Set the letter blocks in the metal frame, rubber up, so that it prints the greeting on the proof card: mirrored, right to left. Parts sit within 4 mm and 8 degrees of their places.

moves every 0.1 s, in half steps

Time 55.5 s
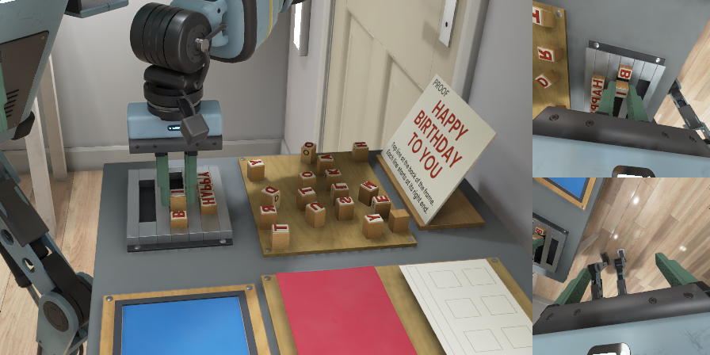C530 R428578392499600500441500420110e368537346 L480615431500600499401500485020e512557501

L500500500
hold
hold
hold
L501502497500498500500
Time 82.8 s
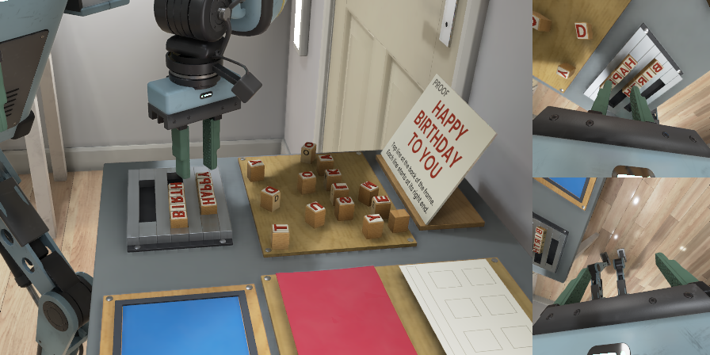C530 R428579392499600500441500420110e368537346 L486610441500600499428499431032e515553513

L548498495500402500500
L548498495500400500500e502494511
L548500495500400500500e502494511
L547502493500400500500e500496504
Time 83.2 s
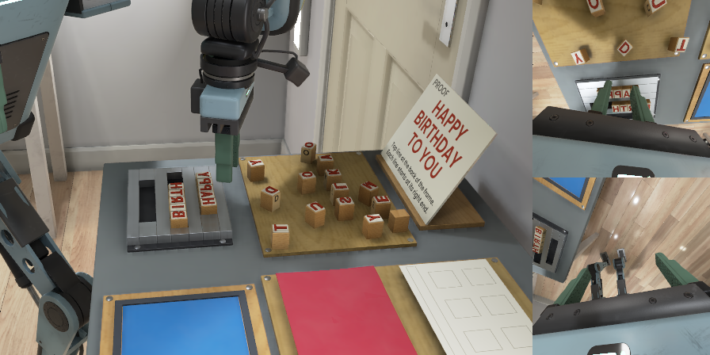C530 R428579392499600500441500420110e368537346 L497609440500600499494499400032e515553515

L549504492500400500500e500496504
L548506495500402500500
L544508495502410499500
L536508495502422499500
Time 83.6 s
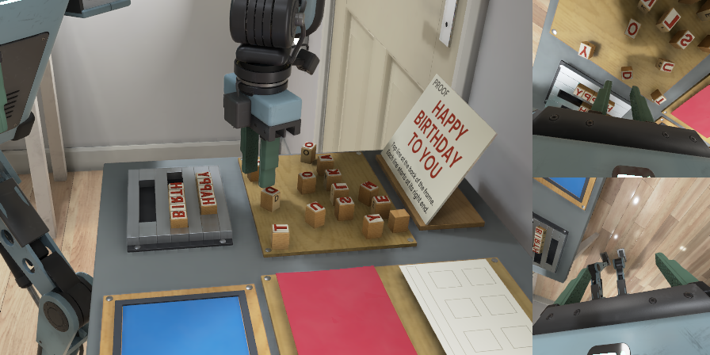C530 R428579392499600500441500420110e368537346 L506611439500600500559500419032e515553516

L526510497499442498500
L518508499499462498500
L509506499500482500500
L502502499
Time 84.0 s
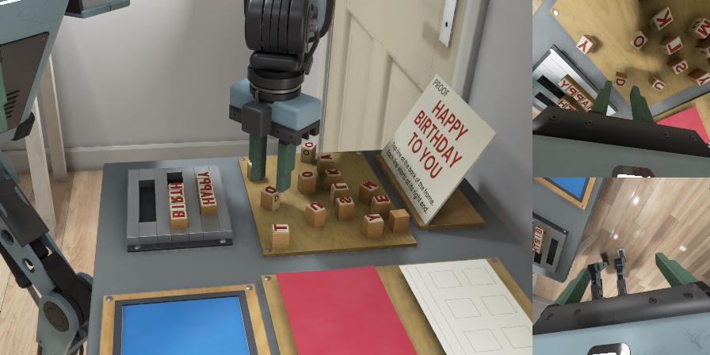C530 R428579392499600500441500420110e368537346 L510612439500600499577500436032e515554516

hold
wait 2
L500508504
L500518507
L501526506500498500500e501506506
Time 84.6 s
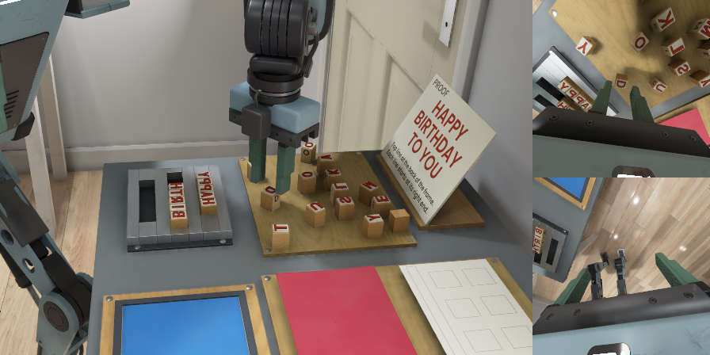C530 R428579392499600500441500420110e368537346 L510614439500600499577500436032e515555517

L501528502e500506500
L500522500500500500500
L500514500
hold
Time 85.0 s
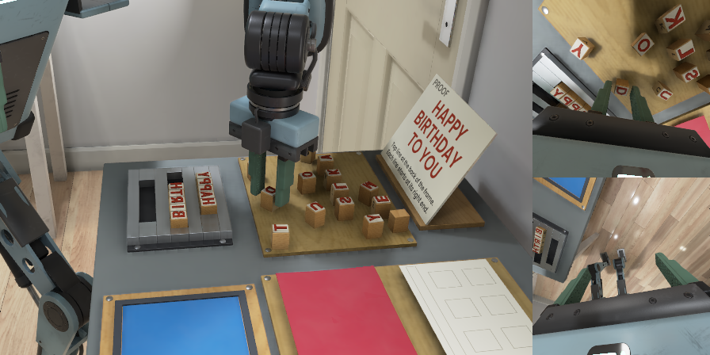C530 R428579392499600500441500420110e368537346 L510619439500600499577500436032e516557517

L500502500
L500500500500500500468
hold
hold
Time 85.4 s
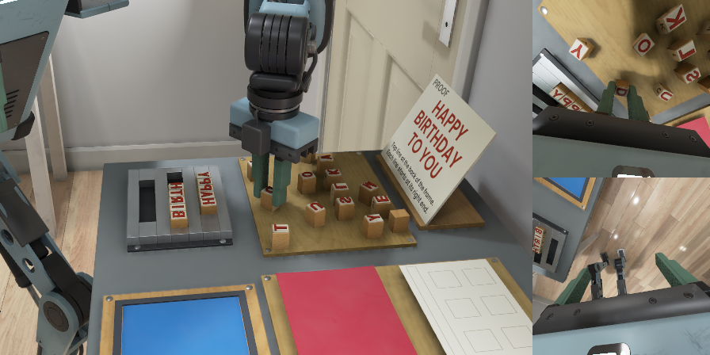C530 R428579392499600500441500420110e368537346 L510619439500600499577500436021e515557517

hold
hold
hold
L500486500
L500470500
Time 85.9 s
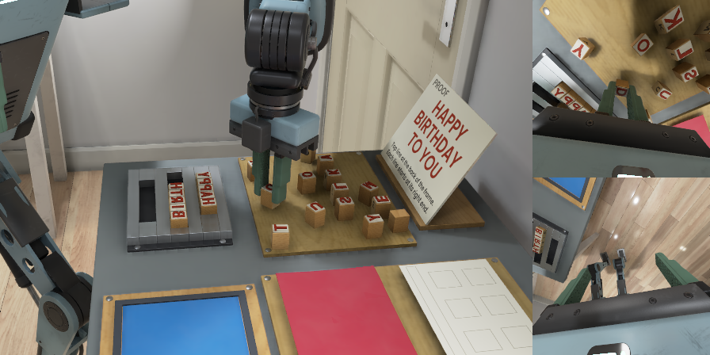C530 R428579392499600500441500420110e368537346 L510617439500600499577500436020e515556517

L498456501
L498452501500502500500
L494460501500512500500
L488474503500526500500
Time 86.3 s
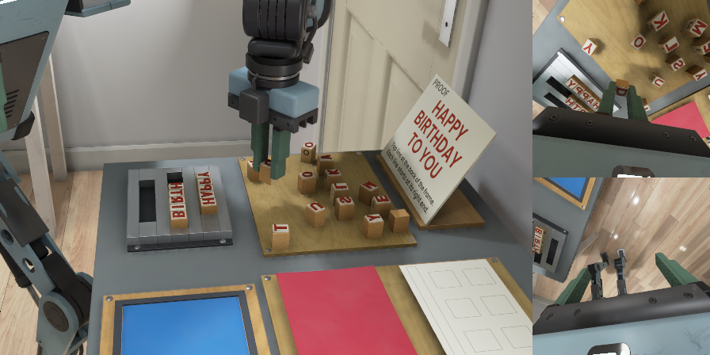C530 R428579392499600500441500420110e368537346 L509608440500600499573499431020e515553517

L478488506500548500500e499488503
L467492507500568500500
L458496511500584500500
L452498514500594500500
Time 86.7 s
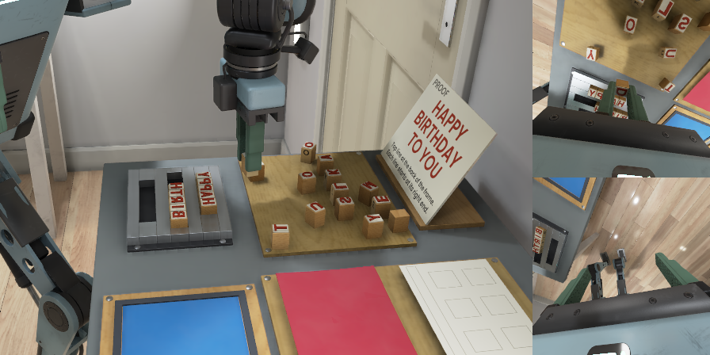C530 R428579392499600500441500420110e368537346 L501607442500600499527499404020e515551518

L450498513501600502500e500500500
L450498513501600502500e500498500
L450498513500600500500e500498500
L450500513500600500500
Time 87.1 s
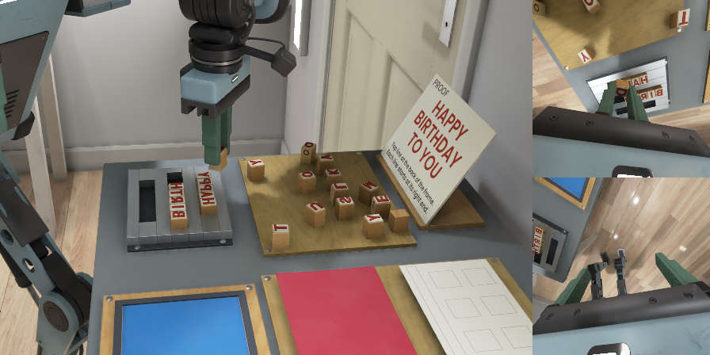C530 R428579392499600500441500420110e368537346 L490606445500600499455499411020e515552518

L451500512500600500500
L451502512501600502500
L456502512501590502500e499502491
L462504510500578500500e500498496
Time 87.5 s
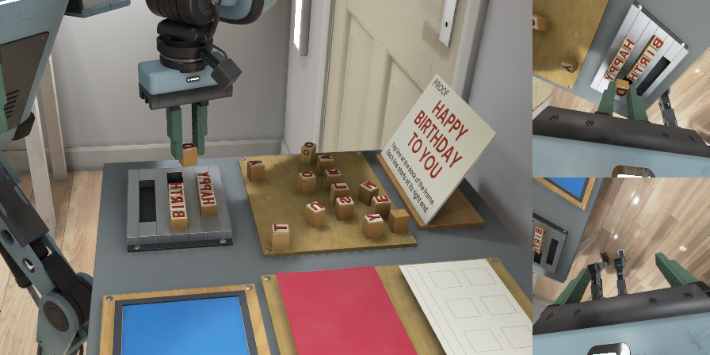C530 R428579392499600500441500420110e368537346 L481607447500600499408500460020e515553517

L472516507500558500500
L481532504500538500500
L490544503501518502500
L497536502498506501500
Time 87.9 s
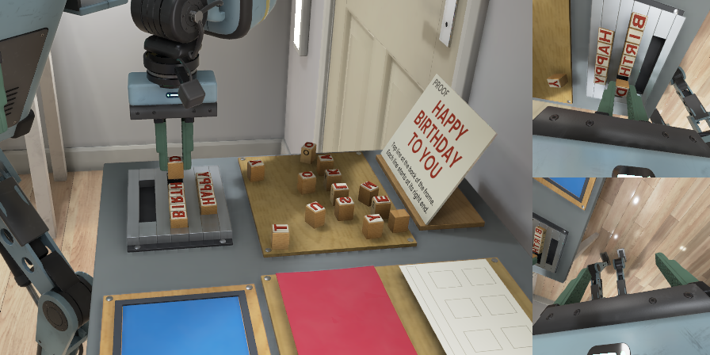C530 R428579392499600500441500419110e368536346 L477614448500600500401500484020e515556515

L498522501
hold
hold
L501504497
L502508496
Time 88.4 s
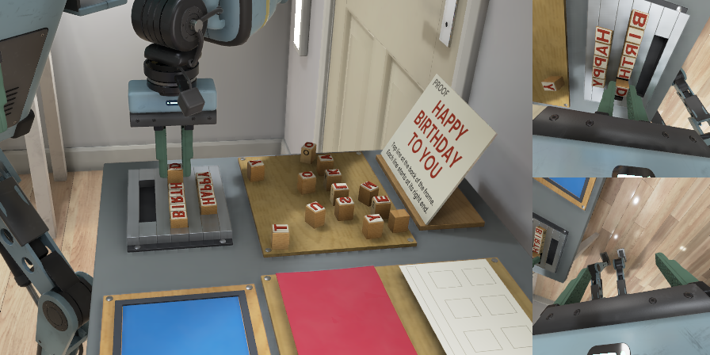C530 R428579392499600500441500420110e368536346 L477616448500600499401500484020e515558516

L501512497
L501514497
L501516497
L501514495
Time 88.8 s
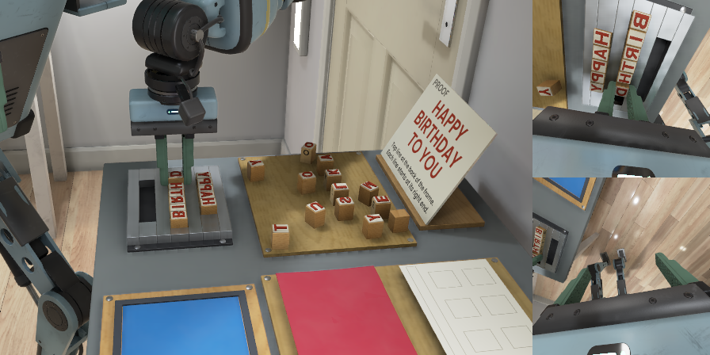C530 R428579392499600500441500420110e368536346 L477619447500600499401499484020e515560515

L501510495
L501506497
L500504500
hold
hold
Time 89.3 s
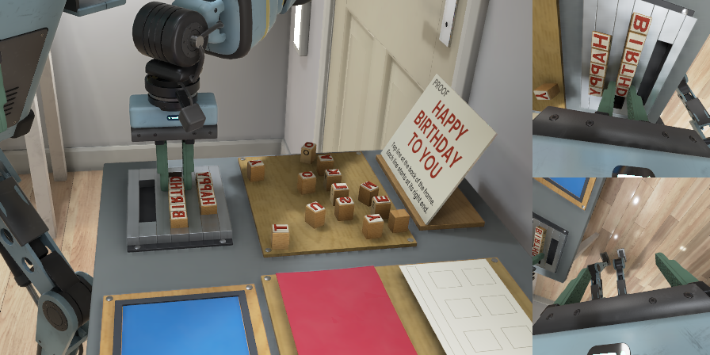C530 R428579392499600500441500420110e368536346 L477620447500600499401500484020e515560514

L501504502500500500512
hold
L500502500
hold
hold
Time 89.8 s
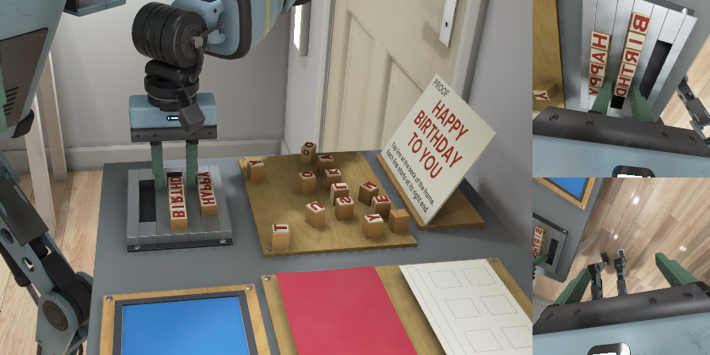C530 R428579392499600500441500420110e368536346 L477620447500600499401500484032e515560514

hold
L501484502
L504466502
L516454504
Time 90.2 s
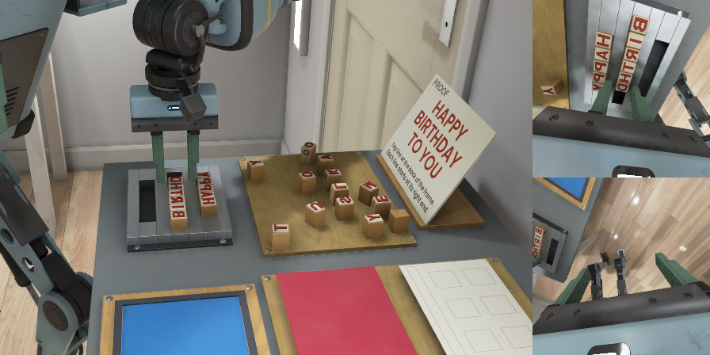C530 R428579392499600500441500420110e368536346 L478615447500600499401500484032e515559515

L533458509
L559470519
L582484526
L604494532e501494562
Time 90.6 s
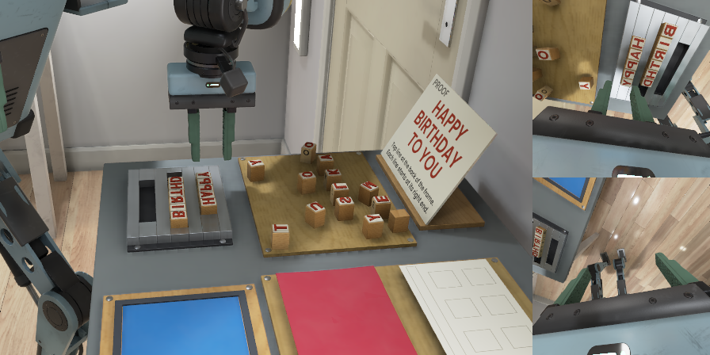C530 R428579392499600500441500420110e368536346 L492610451500600499401499484032e516556524

L616498537e498492561
L622500538502500499500
L620504539
L609508536
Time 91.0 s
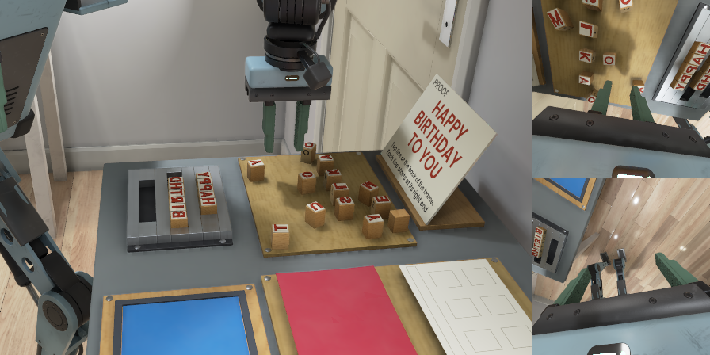C530 R428579392499600500441500420110e368536346 L518610460500600499401500484032e515556536

L594510531
L568512521
L545512513
L522508506
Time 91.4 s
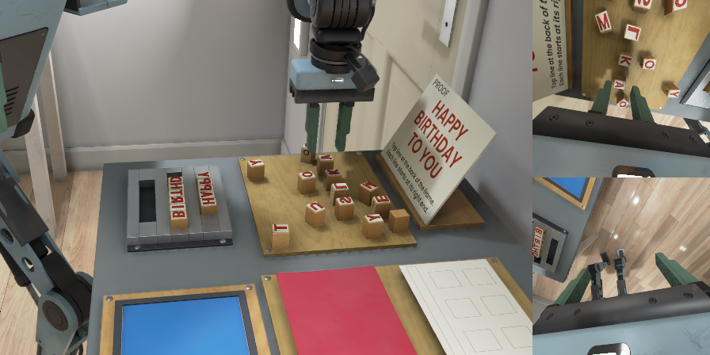C530 R428579392499600500441500420110e368536346 L531612464500600499401500484032e515558540

hold
L499500498500502500500
hold
hold
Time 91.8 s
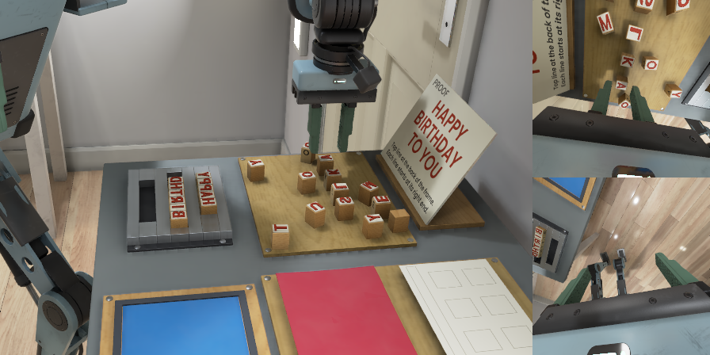C530 R428579392499600500441500420110e368536346 L531612464500600499401500485032e515558540

L499510498
L500520496
L500526496
L501526497
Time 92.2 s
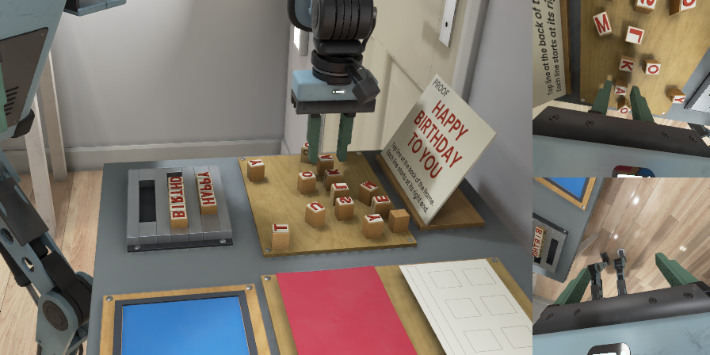C530 R428579392499600500441500420110e368536346 L531616463500600499401500485032e515559539

L500522500e501502497
L500516500
hold
hold
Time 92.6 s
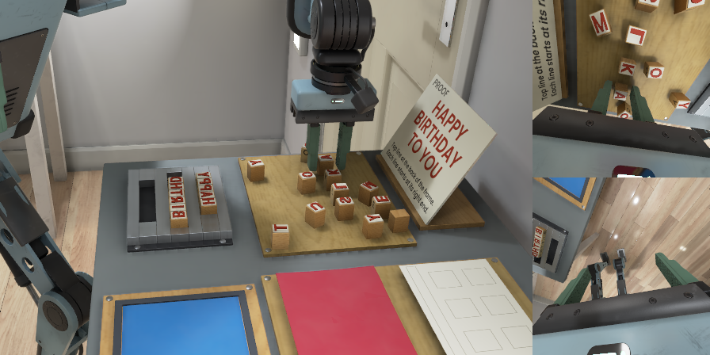C530 R428579392499600500441500420110e368536346 L531619463500600499401500485032e515560539

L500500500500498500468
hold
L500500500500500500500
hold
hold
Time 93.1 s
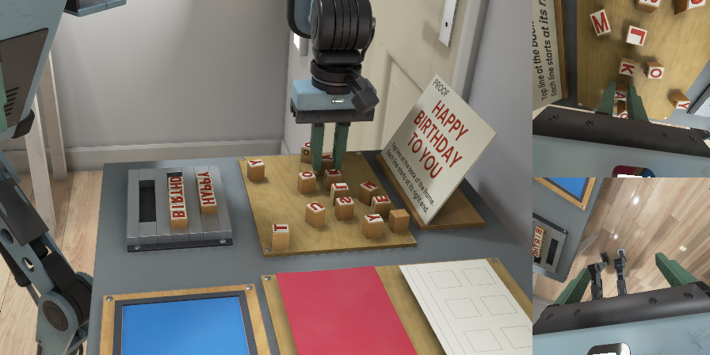C530 R428579392499600500441500420110e368536346 L531619463500600499401500484020e515560539

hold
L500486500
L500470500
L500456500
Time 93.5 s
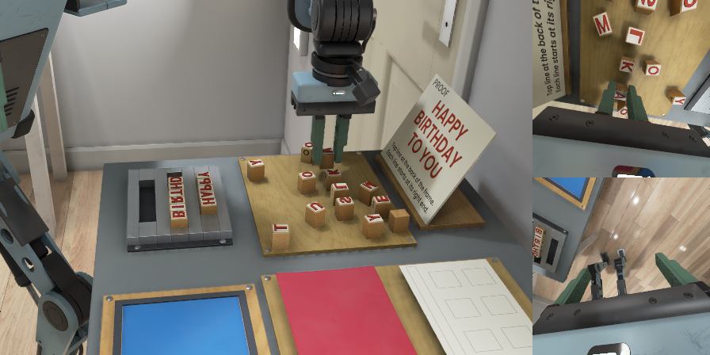C530 R428579392499600500441500419110e368536346 L531615463500600499401500484020e515559539

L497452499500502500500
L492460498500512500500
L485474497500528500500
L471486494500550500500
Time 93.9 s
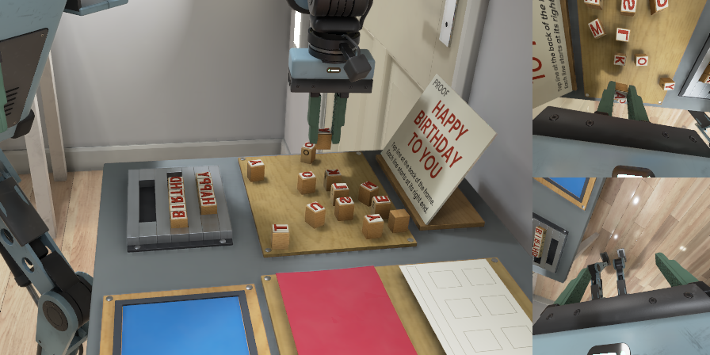C530 R428579392499600500441500420110e368536346 L529608462500600499400500499021e515556539

L457494493500570500500e500494500
L446498490500588500500e500492500
L441496490500598500500e500496493
L438496490501602502500e501500490
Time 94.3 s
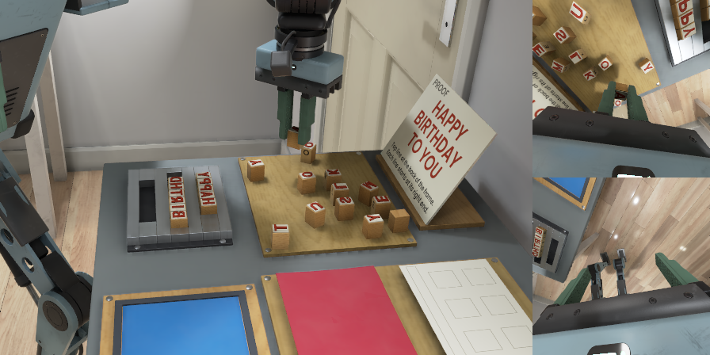C530 R428579392499600500441500420110e368536346 L517607460501600499421501561020e515555538

L437500491501602502500e502502487
L436500489498604501500e501498486
L437498488498604501500
L437498488500604500500
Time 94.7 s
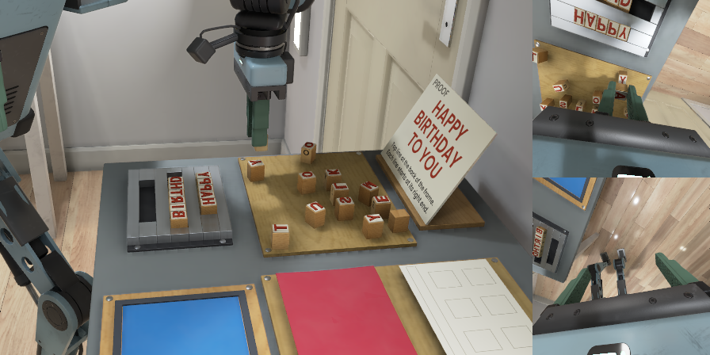C530 R428579392499600500441500420110e368536346 L503607458500600499486501599020e515555535

L437502491500602500500
L436500489498604501500e502502476
L438500490501604502500e502494471
L437500488500604500500
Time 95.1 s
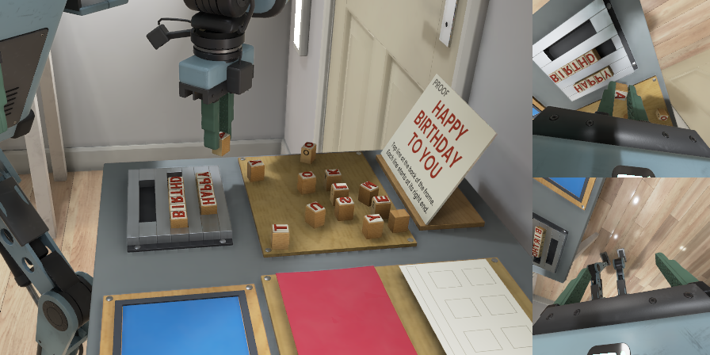C530 R428579392499600500441500420110e368536346 L490607456500600499559500580020e516555529

L438500490498602501500
L444502491500592500500
L451504491500580500500
L466516494500560500500e500504479
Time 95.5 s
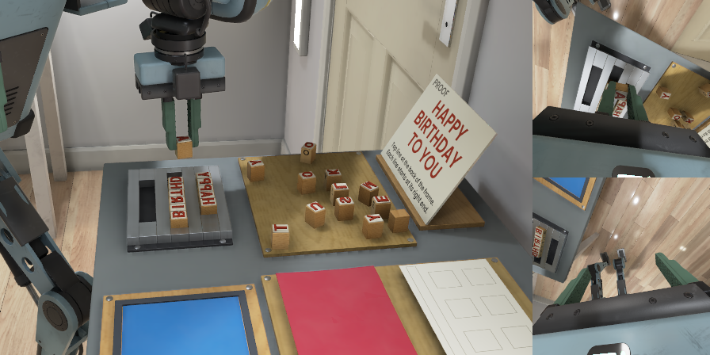C530 R428579392499600500441500420110e368536346 L478608454500600499596500528020e516556522

L480532498501540502500
L488538500501520502500
L493538500
L497522499
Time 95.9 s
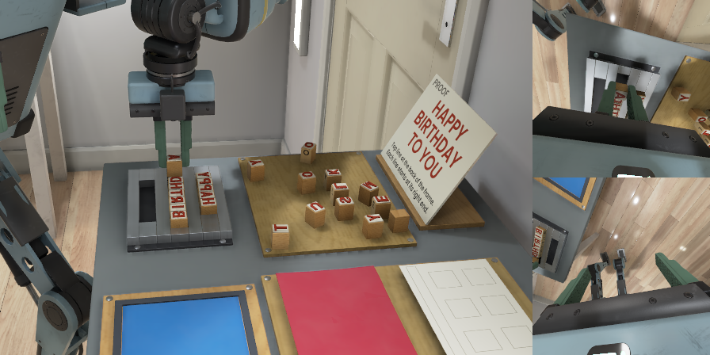C530 R428579392499600500441500419110e368536346 L476615453500600500599500515020e516560520

hold
L500500500
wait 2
L502504499
L502506496
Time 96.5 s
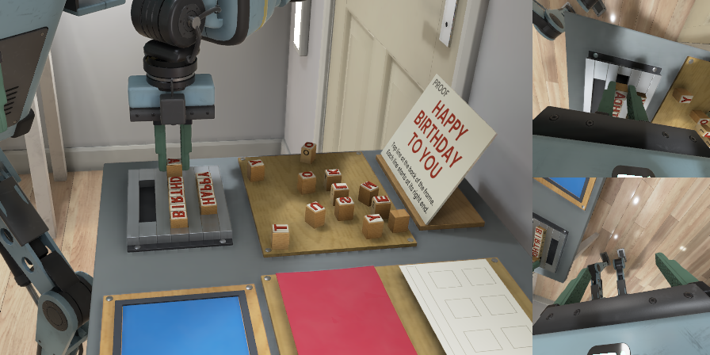C530 R428579392499600500441500420110e368536346 L476616453500600500599500516020e516561520

L502512496
L501514497
L500516496
L500514493
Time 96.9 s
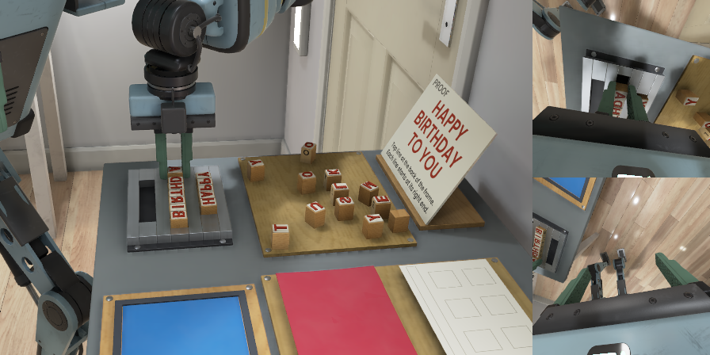C530 R428579392499600500441500420110e368536346 L476619452500600500599500516020e516562519

L501510495
L501508497
L500504500
hold
hold
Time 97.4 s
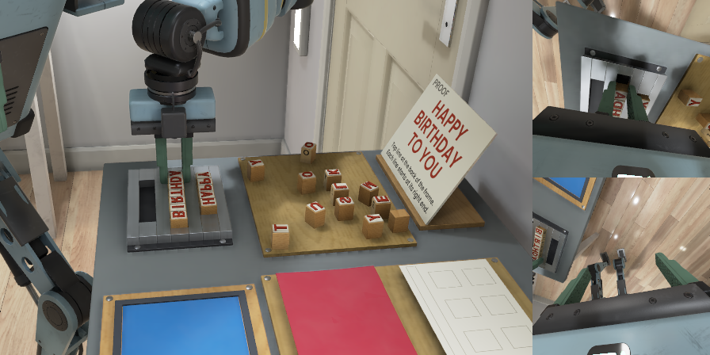C530 R428579392499600500441500420110e368536346 L476620452500600499599500516020e515563519

L500502500500500500512
hold
hold
hold
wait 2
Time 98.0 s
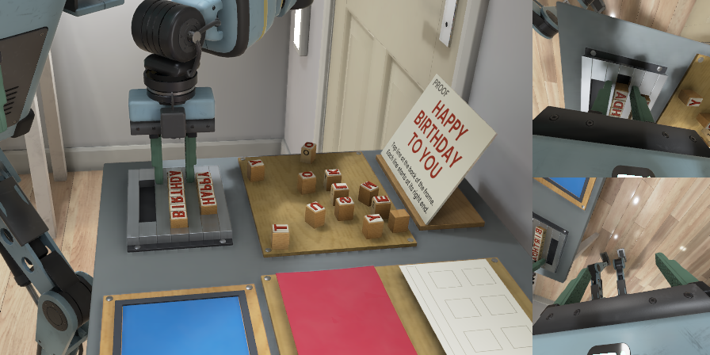C530 R428579392499600500441500420110e368536346 L476620452500600499599500516032e515563519

L501484502
L504466500
L517454502500496500500
L535456508500494500500
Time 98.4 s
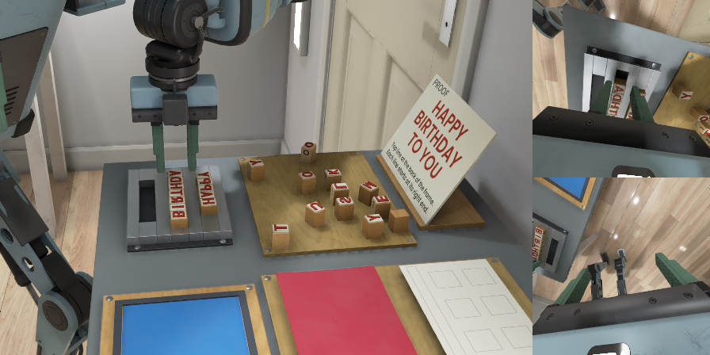C530 R428579392499600500441500420110e368536346 L478614452500600499599500517032e516560520

L563470512500488500500
L585486515500484500500
L596500518500484500500e501494553
L593506517500484500500
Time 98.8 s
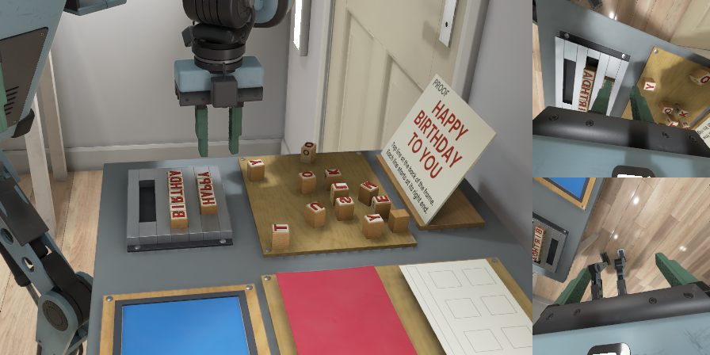C530 R428579392499600500441500419110e368536346 L494610455500600499596501527032e516558530

L571510514500488500500
L545514511500492500500
L524512505
L507504500
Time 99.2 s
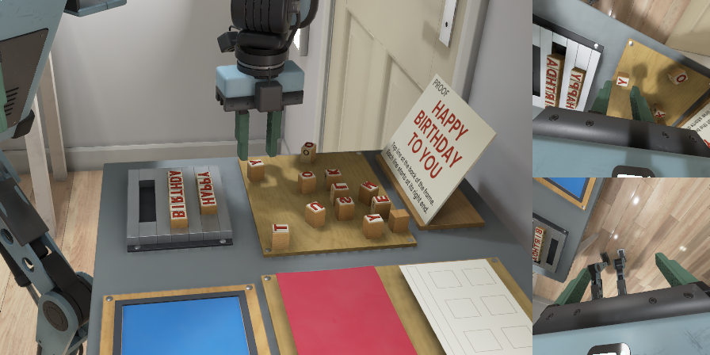C530 R428579392499600500441500420110e368536346 L506612457499600499594501533032e516559535

hold
hold
hold
hold
L498508504500498500500
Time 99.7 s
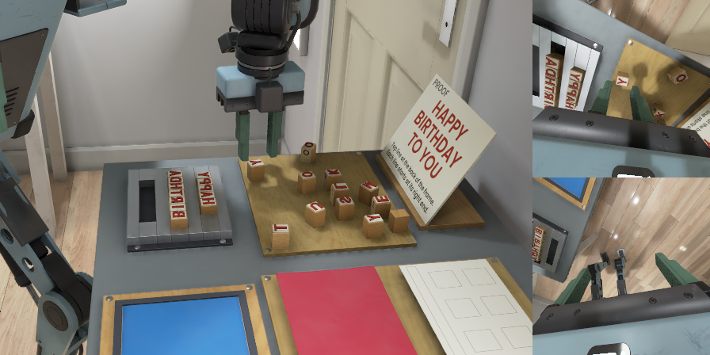C530 R428579392499600500441500420110e368536346 L506612457500600499594501533032e516559535

L496518509
L498526508
L499528503
L500522500
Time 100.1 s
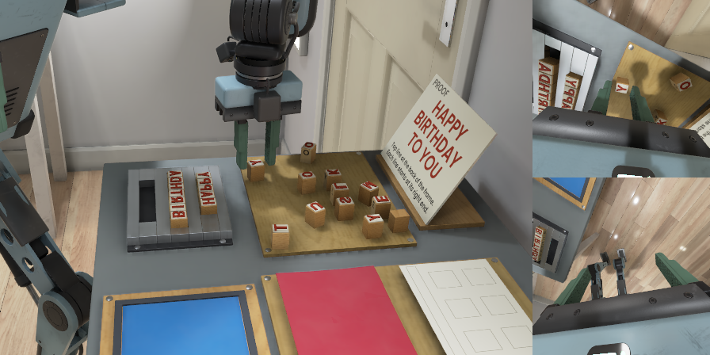C530 R428579392499600500441500419110e368536346 L505617459500600499594501534032e516561536

L500514500
L500508500
hold
L500500500
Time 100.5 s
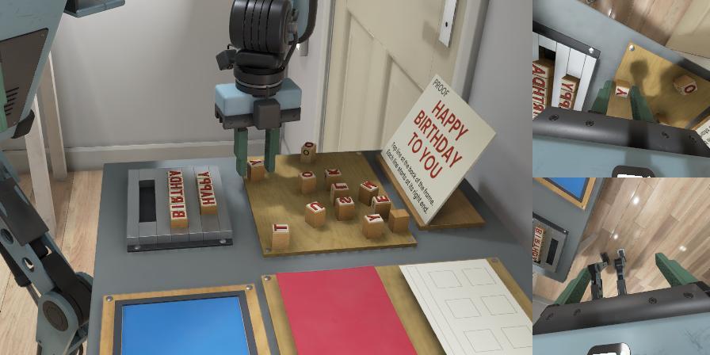C530 R428579392499600500441500420110e368536346 L505619459500600499594501534032e516562536

L500498500500500500468
hold
hold
hold
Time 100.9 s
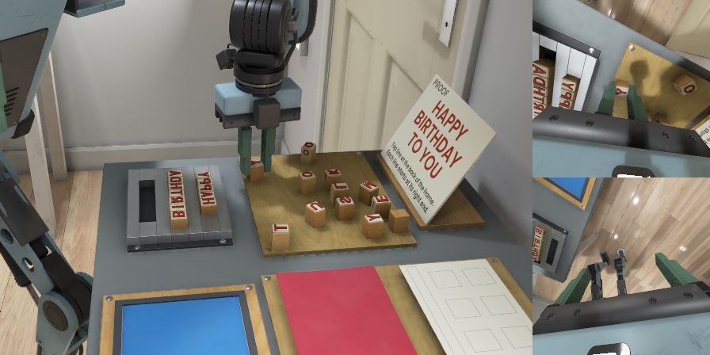C530 R428579392499600500441500420110e368536346 L505619459500600499594501534020e516562536

hold
hold
L500486500
L500470500
L500458500
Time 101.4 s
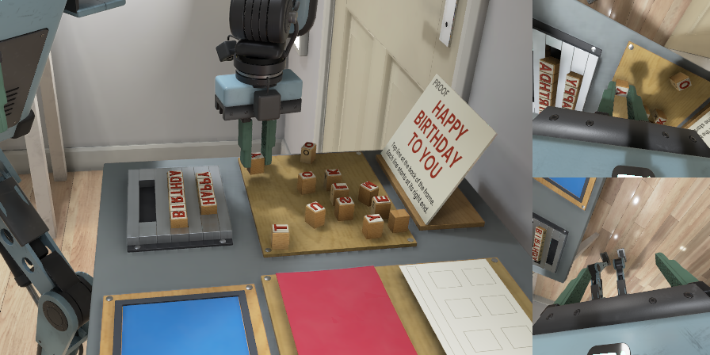C530 R428579392499600500441500420110e368536346 L505615459500600499594501534020e516561536

L498452501502498499500e501470497
L495460499500488500500
L492474498500474500500
L486488499500452500500
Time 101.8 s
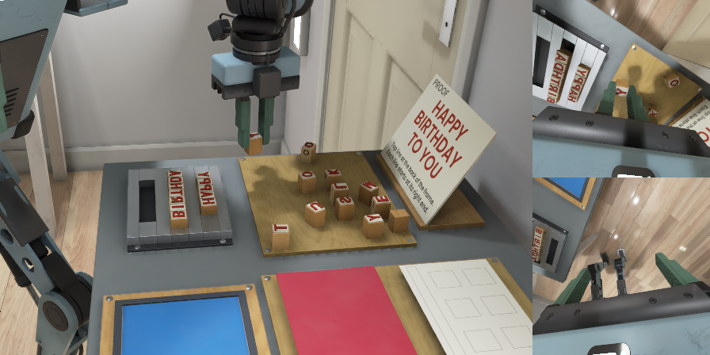C530 R428579392499600500441500420110e368536346 L504608458500600499588500547020e516557535

L478494499500434500500
L471498498500418500500
L468498498500408500500e500492493
L467498499500404500500e499488487
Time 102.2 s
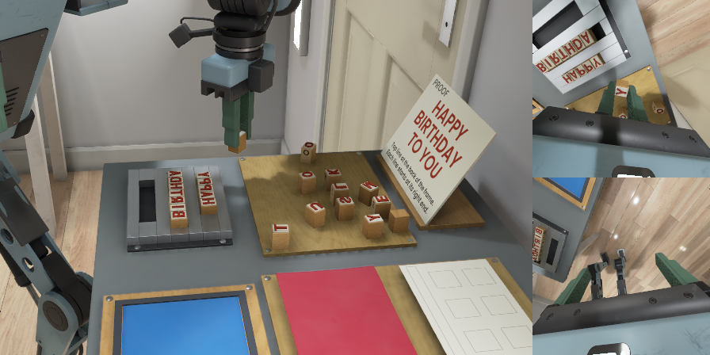C530 R428579392499600500441500419110e368536346 L497607458500600499545501589020e516556534

L467498499501402502500
L467500499501400502500
L467498499500400500500
L466498497500402500500e500492484
